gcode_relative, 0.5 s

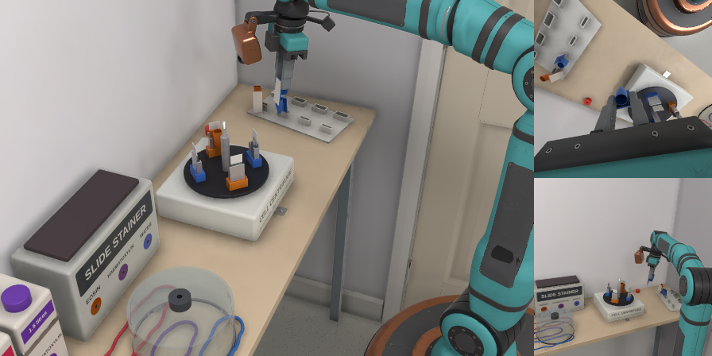R 530 -280 222, 8 5 -100, -52 85 0, 24. Camera 343 1014 943, 14 -79 -60, -99 -17 0

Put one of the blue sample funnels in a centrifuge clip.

G91 G1 X67.1 Y86.3 Z33.3 A-1.6 B2.4 C0.6 S0.0
